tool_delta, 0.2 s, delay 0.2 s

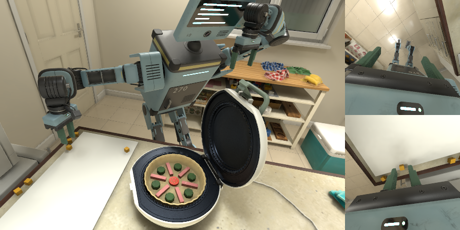R -361 496 559, 1 100 -2, -26 -1 -96, 31. L 334 261 852, 0 100 0, -85 0 -53, 110. Base. Camera 571, 4 55 84, 100 -7 0

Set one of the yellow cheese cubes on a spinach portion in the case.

R486497524500500500500 L500500500 B500500500
